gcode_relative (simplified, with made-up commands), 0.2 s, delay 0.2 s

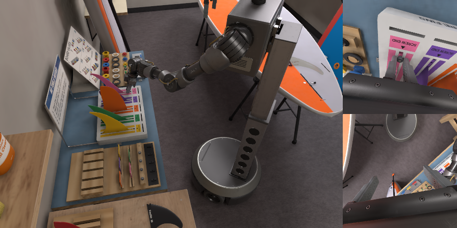R 304 -96 507, 0 0 -100, 0 100 0, 110. L 690 226 44, 28 21 -94, -60 80 0, 16. Base. Camera -126 1165 1105, 32 -60 -73, -89 -46 -1

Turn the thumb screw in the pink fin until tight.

T2 G91 G1 X18.0 Y11.2 Z-0.3 A0.0 B0.0 C0.0 S15.5
